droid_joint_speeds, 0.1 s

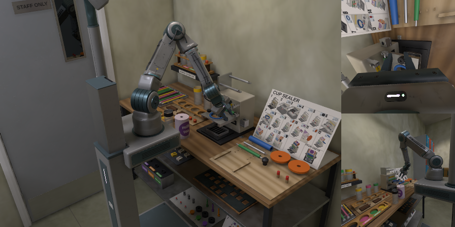R joints -26 43 -50 135 122 41 -32, 517 -103 930, 54 0 -84, -84 1 -54, 32. Torso joints 589. Base. Camera -618 -1255 1785, 49 75 -46, 82 -57 -7

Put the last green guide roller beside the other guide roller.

[0.60, 0.52, 0.14, -0.76, -1.51, -0.08, 1.20, 0.71, 0.012, 0.000, 0.000, 0.00]
